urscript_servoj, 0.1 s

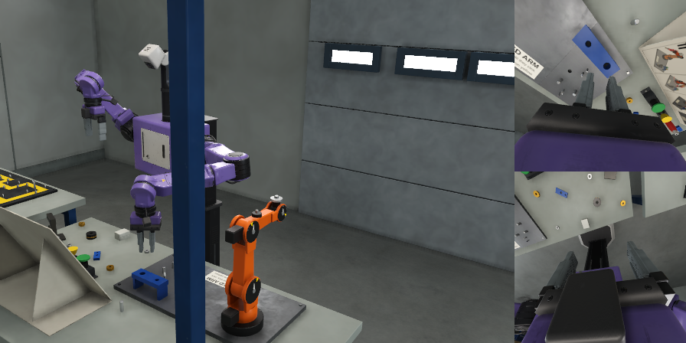R joints 151 40 70 114 -3 -114 105, 341 -111 440, 0 0 -100, 0 -100 0, 94. L joints 104 78 71 101 -57 -101 -79, 479 420 173, 0 0 -100, 73 -68 1, 25. Torso joints 747. Base. Camera 1326 1670 925, -71 -64 -31, -68 74 3
servoj([2.6397, 0.6959, 1.2218, 1.9949, -0.0466, -1.9880, 1.8292]) # right
rq_move(0) # right
servoj([1.8207, 1.3536, 1.2331, 1.7632, -0.9892, -1.7625, -1.3796]) # left
rq_move(186) # left
set_torso([0.747])
set_base([0.000, 0.000, 0.0000])

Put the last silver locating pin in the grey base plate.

servoj([2.6383, 0.6955, 1.2212, 1.9935, -0.0473, -1.9882, 1.8282]) # right
servoj([1.8008, 1.2939, 1.2299, 1.6742, -0.9867, -1.7323, -1.4386]) # left
set_base([0.000, 0.000, -0.0003])
